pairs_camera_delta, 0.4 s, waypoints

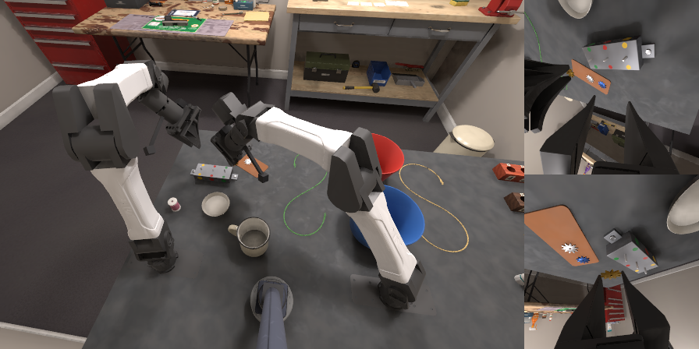R -89 -43 729, -42 20 88, -62 64 -45, 29. L -222 -96 725, 56 43 71, -72 -18 67, 46. Camera 637, 0 -60 -80

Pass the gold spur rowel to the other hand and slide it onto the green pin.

R: position x=-20 y=+13 z=+10 rotation rx=-0.3 ry=-0.2 rz=+0.1 grip=-3 | L: position x=+0 y=+0 z=+0
